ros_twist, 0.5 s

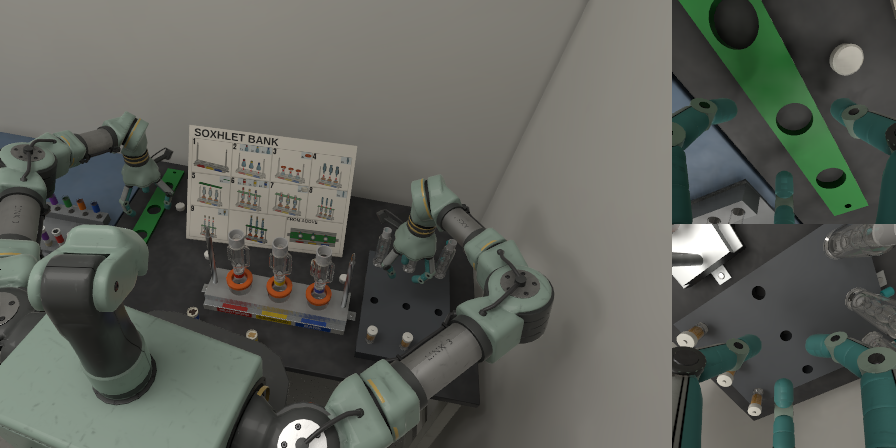R 556 -278 151, 0 1 -100, 64 -77 0, 44, tips 0 -30 146, 26 15 146, -26 15 146. L 594 435 37, 0 0 -100, 19 -98 0, 87, tips 0 52 146, 45 -26 146, -45 -26 146. Base. Camera -136 -253 1008, 66 14 -74, 32 -94 10

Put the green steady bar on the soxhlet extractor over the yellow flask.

right_twist: {linear: {x: 0.000, y: 0.000, z: 0.000}, angular: {x: 0.00, y: 0.00, z: 0.00}}
right_gripper: {position: 0.043}
right_thumb: {thumb_x: 0.000, thumb_y: 0.000, thumb_z: 0.000}
right_index: {index_x: 0.000, index_y: 0.000, index_z: 0.000}
right_middle: {middle_x: 0.000, middle_y: 0.000, middle_z: 0.000}
left_twist: {linear: {x: -0.002, y: 0.001, z: -0.035}, angular: {x: 0.00, y: 0.00, z: 0.00}}
left_gripper: {position: 0.086}
left_thumb: {thumb_x: 0.000, thumb_y: -0.003, thumb_z: 0.000}
left_index: {index_x: -0.004, index_y: 0.002, index_z: 0.000}
left_middle: {middle_x: 0.004, middle_y: 0.001, middle_z: 0.000}
cmd_vel: {linear: {x: 0.000, y: 0.000}, angular: {z: 0.000}}
